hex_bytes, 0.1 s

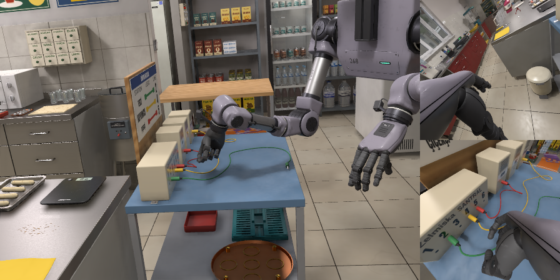R -76 509 1346, -36 82 -45, -16 42 89, 11, tips 15 28 108, 22 65 110, 5 43 73, -11 40 65, -27 38 58. L 358 410 901, 0 100 0, 87 0 49, 96, tips 15 12 123, 26 -105 124, 5 -106 125, -16 -106 122, -40 -102 103. Base. Camera 596, -3 30 95, 100 9 0

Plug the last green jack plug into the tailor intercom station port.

71D82679E8367CA719E3B800800800800800800800800800800800800800800800800800800800800800000800800800800800800800800800800800800800800800800800800
